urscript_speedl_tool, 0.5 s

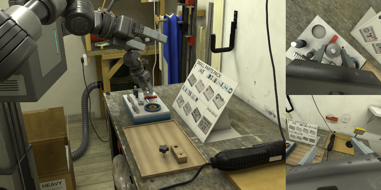R 14 188 843, 84 43 33, 48 -34 -81, 110. L 0 616 1580, 35 92 18, 66 -11 -74, 51. Camera 722, -2 38 93, 100 4 0

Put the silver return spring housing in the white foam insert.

speedl(in_tool([0.000, 0.000, 0.000, 0.00, 0.00, 0.00]), a=5) # right
rq_move(0) # right
speedl(in_tool([0.079, -0.096, 0.052, 0.05, 0.06, -0.22]), a=5) # left
rq_move(161) # left
